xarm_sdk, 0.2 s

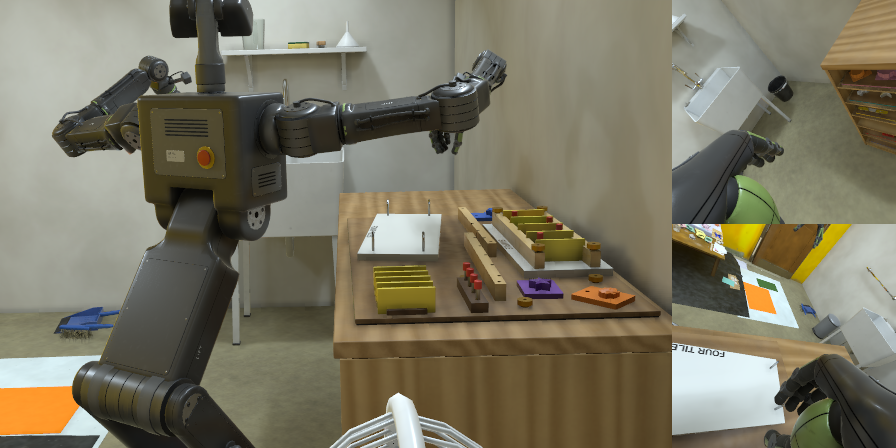R 463 -368 223, 0 1 -100, 17 99 1, 27, tips 15 26 125, 21 68 126, 4 68 125, -12 69 122, -28 71 109. L 427 435 238, 0 0 -100, -100 0 0, 96, tips 15 12 123, 21 -106 124, 4 -106 125, -13 -107 122, -28 -104 102. Base. Camera -1314 -1103 445, 84 50 -21, 51 -86 -3
right.set_servo_cartesian([462.7, -367.7, 223.2, 179.7, 0.1, 170.3])
right.set_gripper_position(242)
right.move_thumb(15.0, 25.7, 124.5)
right.move_index(21.0, 67.6, 125.7)
right.move_middle(4.1, 68.5, 125.4)
right.move_ring(-12.5, 69.1, 121.8)
right.move_little(-27.6, 70.8, 109.0)
left.set_servo_cartesian([426.8, 434.6, 237.6, 179.9, -0.1, -90.0])
left.set_gripper_position(850)
left.move_thumb(15.0, 12.0, 123.1)
left.move_index(21.1, -105.6, 124.2)
left.move_middle(4.0, -106.2, 125.3)
left.move_ring(-12.6, -106.9, 121.5)
left.move_little(-28.2, -104.4, 102.2)
base.move(0.0, 0.0, 0.0)

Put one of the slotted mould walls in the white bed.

right.set_servo_cartesian([454.5, -401.3, 222.2, 180.3, -0.2, 179.3])
right.set_gripper_position(202)
right.move_thumb(15.0, 27.7, 123.5)
right.move_index(21.0, 63.6, 124.7)
right.move_middle(4.1, 66.0, 125.5)
right.move_ring(-12.5, 66.5, 121.8)
right.move_little(-27.8, 68.8, 108.9)
left.set_servo_cartesian([426.7, 434.7, 237.5, 179.9, -0.1, -90.0])
base.move(-0.2, -0.1, 0.0)
